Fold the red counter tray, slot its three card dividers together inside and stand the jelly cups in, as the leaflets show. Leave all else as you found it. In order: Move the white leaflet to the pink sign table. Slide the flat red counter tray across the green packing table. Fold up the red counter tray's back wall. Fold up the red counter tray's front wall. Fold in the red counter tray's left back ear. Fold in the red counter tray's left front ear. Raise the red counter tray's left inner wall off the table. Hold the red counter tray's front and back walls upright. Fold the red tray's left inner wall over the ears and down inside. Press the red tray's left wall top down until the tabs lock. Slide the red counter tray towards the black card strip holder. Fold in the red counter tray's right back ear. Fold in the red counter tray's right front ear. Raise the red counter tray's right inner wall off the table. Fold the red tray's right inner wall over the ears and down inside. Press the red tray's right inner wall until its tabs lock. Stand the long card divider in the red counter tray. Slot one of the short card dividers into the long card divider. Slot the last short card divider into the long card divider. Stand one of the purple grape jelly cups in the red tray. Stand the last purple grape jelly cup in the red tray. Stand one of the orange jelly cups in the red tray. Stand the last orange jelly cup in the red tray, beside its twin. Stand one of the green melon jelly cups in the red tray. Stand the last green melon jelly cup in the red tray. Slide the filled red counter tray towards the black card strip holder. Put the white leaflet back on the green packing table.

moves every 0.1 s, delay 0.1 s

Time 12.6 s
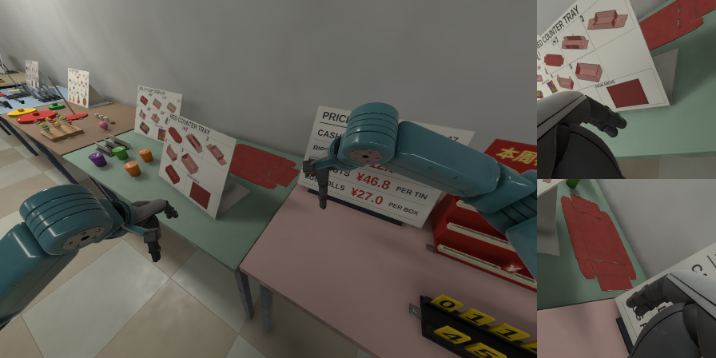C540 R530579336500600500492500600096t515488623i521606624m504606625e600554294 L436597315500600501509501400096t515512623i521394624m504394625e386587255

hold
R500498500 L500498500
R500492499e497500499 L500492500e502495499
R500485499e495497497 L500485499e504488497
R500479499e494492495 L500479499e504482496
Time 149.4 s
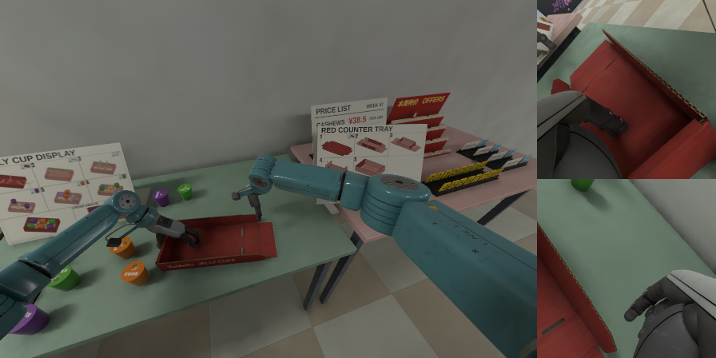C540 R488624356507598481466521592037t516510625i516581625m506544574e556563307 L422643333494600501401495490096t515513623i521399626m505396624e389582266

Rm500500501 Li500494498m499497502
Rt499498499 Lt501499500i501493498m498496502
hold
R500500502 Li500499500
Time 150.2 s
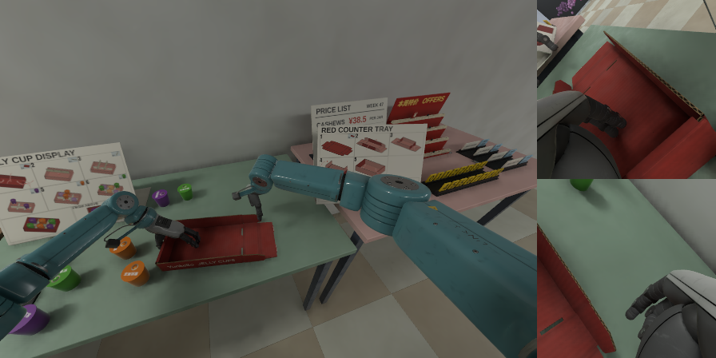C540 R488624356507598481466521592047t515505623i515589624m506544574e556563307 L422643333496600501401496490096t515513623i521394624m505395626e389582266

Lm497494501
hold
Lm497493500
hold
hold
Lm497492500
Lm496492500
hold
hold
hold
Lm496492500
hold
Lm496491499
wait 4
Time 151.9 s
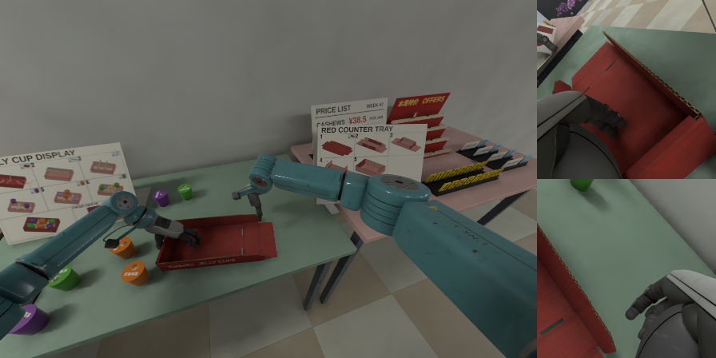C540 R488624356507598481466521592047t515505623i515589624m506544574e556563307 L422643333496600501401496490096t515513623i521394624m504393625e389582266

hold
Lm498495501
Lm498496501
Lm499497501
Lm499497501
Lm499498501
hold
Lm499499501
Lm499499502
Lm500500502
hold
Lm500500502
Lm499501502
Lm499501502
hold
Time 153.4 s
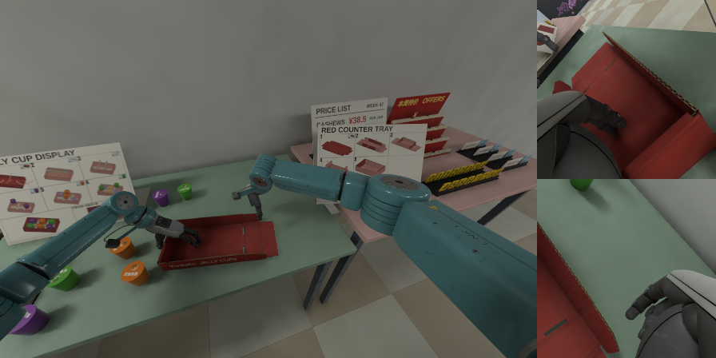C540 R488624356507598481466521592047t515505623i515589624m506544574e556563307 L422643333496600501401496489096t515513623i521394624m504392625e389582266

Lm500501501
Lm500502501
hold
hold
hold
Lm500502502
Lm500503502
hold
hold
hold
Lm500504503
hold
hold
hold
hold
hold
Lm499504502
hold
hold
hold
Lm500504502
hold
hold
Lm500505502
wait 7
R499518501e497505499
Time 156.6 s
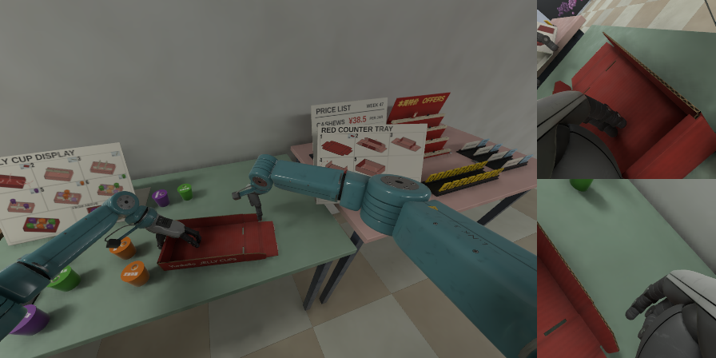C540 R488624356507598481466521592047t515505623i515589624m506544574e556563307 L423643334496600501401496489096t516513623i521394624m504394625e389583266

R500534500e495513496
R501532493500499500500
R502519485501499500500
R503510478503498501500
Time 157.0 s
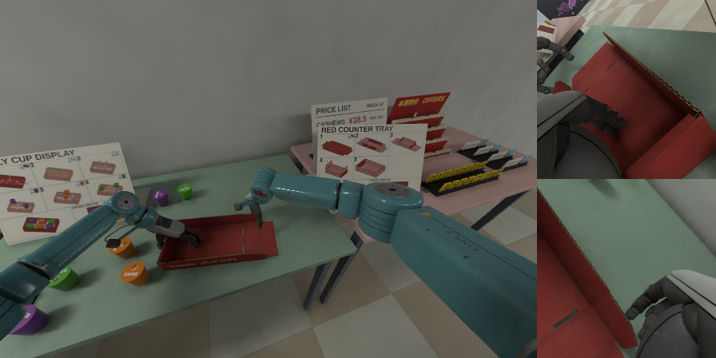C540 R488635353507598481465520591047t515505623i515589624m506544574e557568305 L423643333496600501401496489096t516513623i521394624m504393625e389583266

R501506475505496502500
R496504475506495503500
R490504476506495503500
R484505480505495503500i500498501
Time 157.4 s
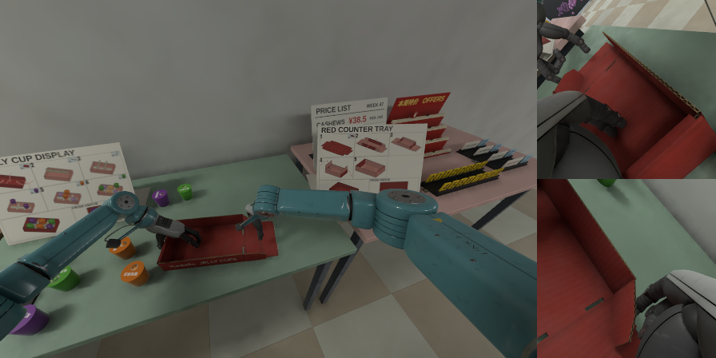C540 R487637343504599490459511591047t515505623i515591624m506544574e564571304 L423643333496600501401496489096t516513623i521394624m504394625e389583266

R480504485505495503500e493504499
R477505492505495503500i501498500
R476505499506495503500
R476506506506495503500
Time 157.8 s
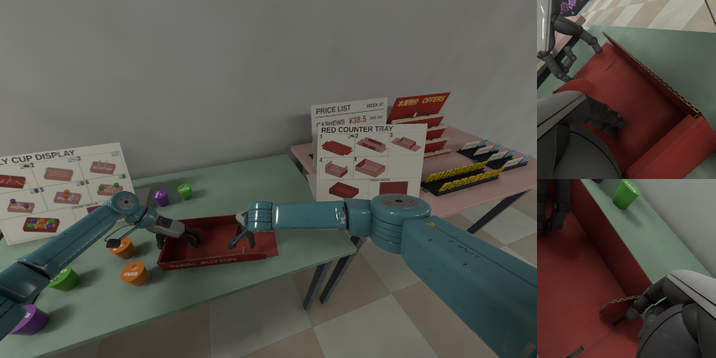C540 R478639339500600498452502588046t515505623i515588624m506544574e559573303 L423643334496600501401496489096t516513623i521394624m504394625e389583266

R479505512505496502500
R486503511
R494498506501499501500i500501500
R498480502i500502500 Lm500505503
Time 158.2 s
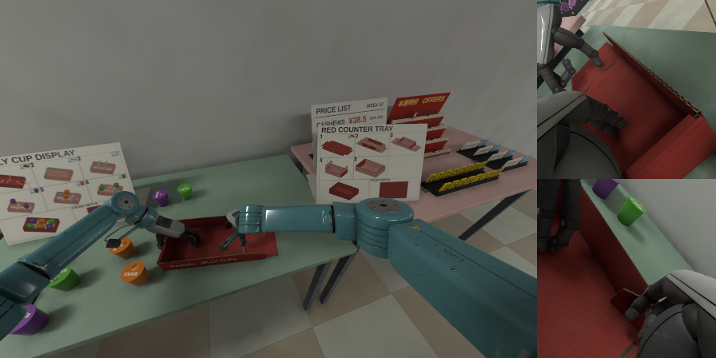C540 R472639342498600503449497586046t516505623i516588624m506544574e554574302 L423643333496600501401496489096t516513623i521394624m504393625e389583266

R501464499500499501500
R506467489502494502500e520483507
R512482478504489503500
R516492470505485504500
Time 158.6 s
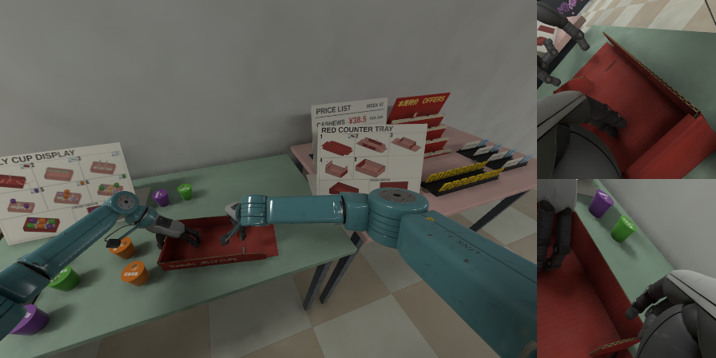C540 R473628339496600505444493583047t516505623i515589624m506544574e559570304 L423643334496600501401496489096t516513623i521394624m504393625e389583266

R517496466505484505500
R517497465506483506500
R516501468505484505500e535503491
R510516481503490503500e519508491 Lm500505502
